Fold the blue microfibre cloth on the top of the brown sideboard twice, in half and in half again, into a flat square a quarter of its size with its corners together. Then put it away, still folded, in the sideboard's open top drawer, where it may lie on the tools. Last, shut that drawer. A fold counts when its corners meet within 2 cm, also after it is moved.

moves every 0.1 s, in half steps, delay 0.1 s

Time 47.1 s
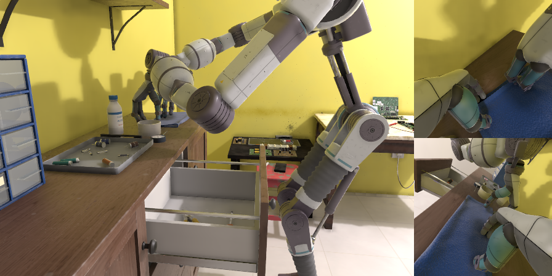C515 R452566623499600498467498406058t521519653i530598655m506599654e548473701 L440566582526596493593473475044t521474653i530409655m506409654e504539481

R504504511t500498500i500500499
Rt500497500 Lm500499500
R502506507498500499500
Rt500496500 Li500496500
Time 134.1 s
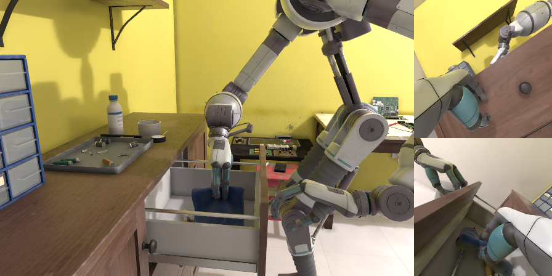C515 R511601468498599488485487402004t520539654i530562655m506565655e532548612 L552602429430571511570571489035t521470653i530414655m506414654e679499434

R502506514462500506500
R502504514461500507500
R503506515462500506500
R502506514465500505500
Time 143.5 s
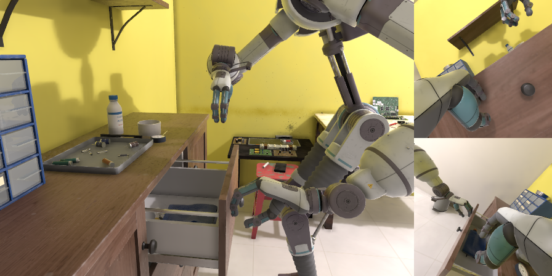C515 R513552516497599488478488403035t521530653i530586655m506586655e530523659 L523602434429569510569572489032t521470653i530414655m506420654e667515431

L412500514m499480504
L412500514m499480504
L412498514i501500500m499479504
L412498514
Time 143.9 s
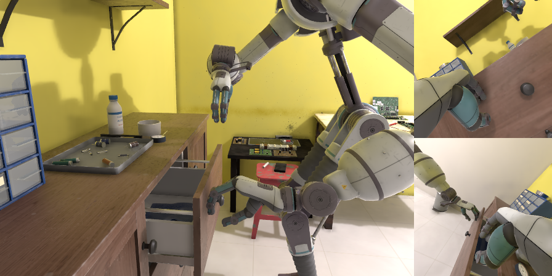C515 R513552516497599488478488403035t521530653i530586655m506586655e530523659 L508602437429570511569572489034t521470653i530413655m506418654e658523429

L413498512m499478503
L416498512i499501500
L422498511m499478503
L430496511m499478503
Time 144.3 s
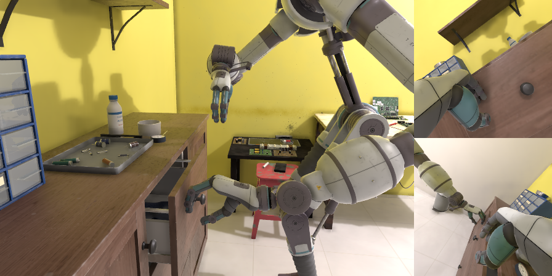C515 R513552516497599488478488403035t521530653i530586655m506586655e530523659 L494603439429570511569572489034t521470653i530413655m506417654e648530427

L443496508m499477503
L454496507
L468496505
hold
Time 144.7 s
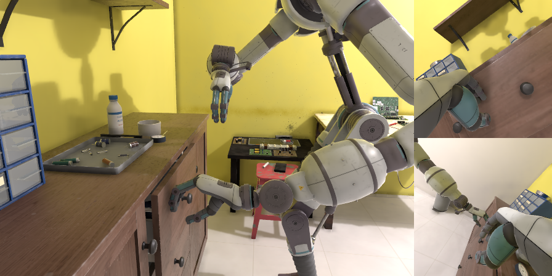C515 R513552516497599488478488403035t521530653i530586655m506586655e530523659 L486603441429570511569571489035t521470653i529414655m506416654e642535426

L484494500m499478503
hold
L483494502
L480494502
L475494503m499477503
L472494503
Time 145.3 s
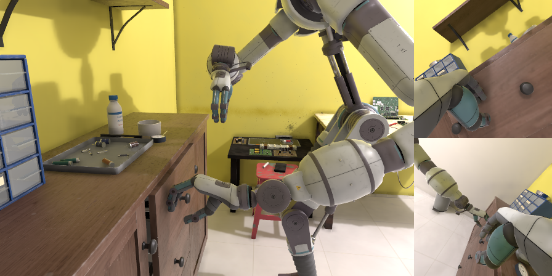C515 R513552516497599488478488403035t521530653i530586655m506586655e530523659 L484603441430570511569571489035t521470653i529414655m506415654e641535426

L469494503
L472494503
L472494503
L472494503m498477503
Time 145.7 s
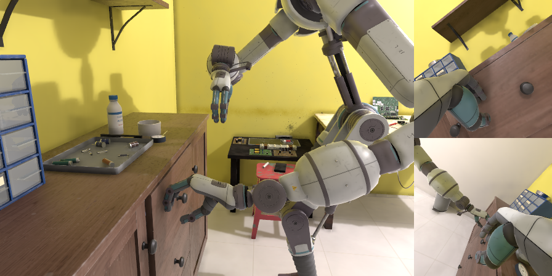C515 R513552516497599488478488403035t521530653i530586655m506586655e530523659 L481603441429570511569571489035t521470653i529414655m506415654e639536426

L472494503
L472492503
L472492503500502497500
L472492503m498476503
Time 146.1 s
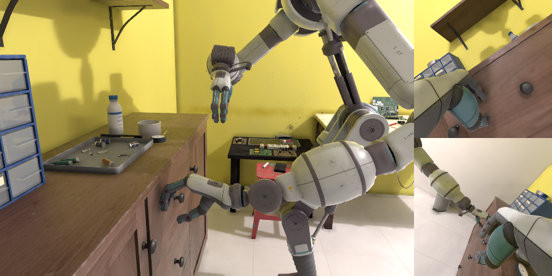C515 R513552516497599488478488403035t521530653i530586655m506586655e530523659 L479603442430570511569571489035t521470653i529414655m506415654e637537426

L472494503
L472494503
L469494503
L466496504m498474504
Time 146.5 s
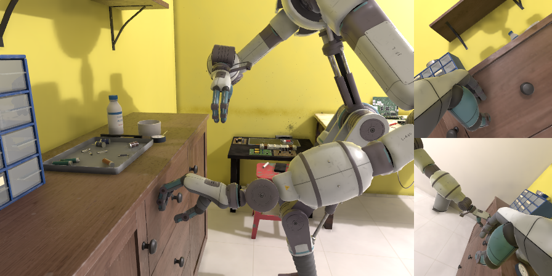C515 R513552516497599488478488403035t521530653i530586655m506586655e530524659 L477602442429570511569571489034t521470653i529414655m506417654e635538426

L497502500500500500500m498472505
L498502499500502497500m498470505
L492500501m498474503
Lm499481502
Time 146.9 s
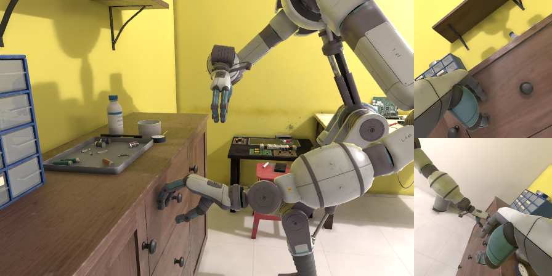C515 R513552516497599488478488403035t521530653i530586655m506586655e530523659 L478603442428569510568573490038t521470653i529414655m505409656e637539428

L485496503m499482502
Lm500483502
Lt501501500m500483501
L496490499499504494500t501504500i500496499m500480500
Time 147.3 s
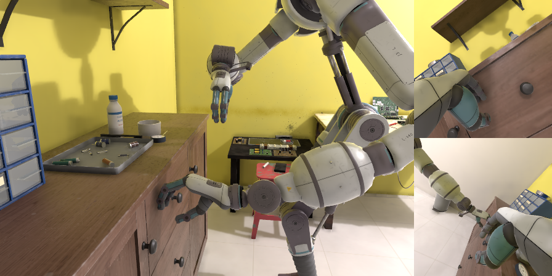C515 R513552516497599488478488403035t521530653i530586655m506586655e530524659 L478603442429569511568572490038t521470653i529414655m505409656e637538427

L512482497499504492500t500507500i500493500m500477500
L536470493t500506500m500478500
L556458491499504494500m500486499
L571448488m501506499
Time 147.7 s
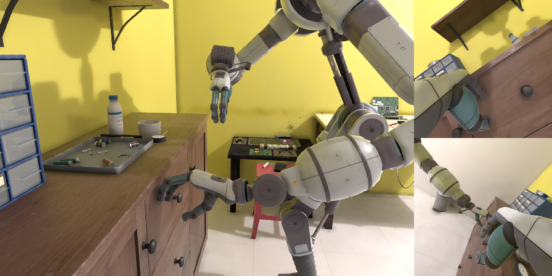C515 R513552516497599488478488403035t521530653i530586655m506586655e530523659 L482600441431571511570570489056t521476653i530408655m505390656e640534424

L571438488500502497500m501517499
L568436488m500517499
L560434489
L549444493
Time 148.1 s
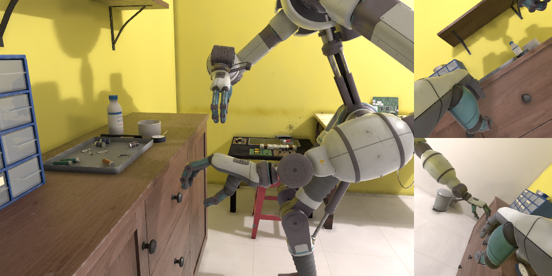C515 R513552516497599488478488403035t521530653i530586655m506586655e530524659 L496588438433573512572568488052t521477653i530407655m506402655e653519420

L535458495
L521476496m500501500
L508490496
hold
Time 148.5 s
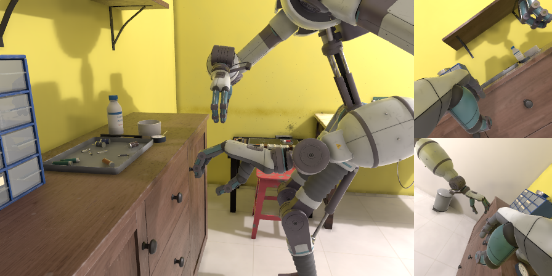C515 R513552516497599488478488403035t521530653i530586655m506586655e530524659 L505578437433573512572568488050t521477653i530407655m506406654e661510419

hold
hold
hold
hold
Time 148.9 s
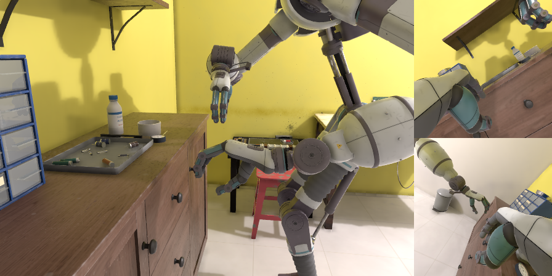C515 R513552516497599488478488403035t521530653i530586655m506586655e530524659 L505578437432573512572569488050t521477653i530407655m506407654e661510419

hold
hold
hold
hold
